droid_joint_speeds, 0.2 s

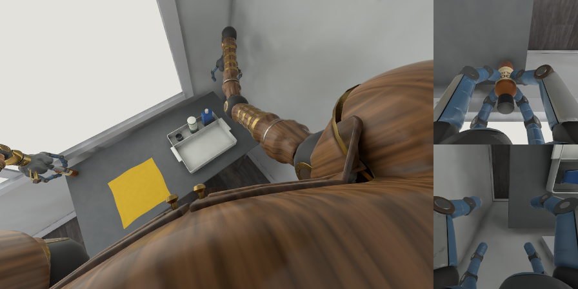R joints -1 48 24 59 -18 -104 -79, 836 -371 207, 0 0 -100, 50 86 0, 134, tips 0 -77 179, 77 0 179, 0 77 179, -77 0 179. L joints 72 66 -94 53 73 -73 -46, 619 760 98, 0 0 -100, -86 51 0, 35, tips 0 27 177, 27 0 177, -1 -27 177, -27 0 178. Torso joints 521. Base. Camera 95 -18 942, 38 -15 -91, -36 -93 0

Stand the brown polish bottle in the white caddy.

[0.00, 0.00, 0.00, 0.00, 0.00, 0.00, 0.00, 0.31, 0.000, 0.000, 0.000, 0.000, 0.000, 0.000, 0.000, 0.000, 0.000, 0.000, 0.000, 0.000, 0.01, 0.00, 0.00, 0.02, 0.00, 0.00, 0.01, 0.90, 0.000, 0.000, 0.000, 0.000, 0.000, 0.000, 0.000, 0.000, 0.000, 0.000, 0.000, 0.000, 0.000, 0.000, 0.000, 0.00]
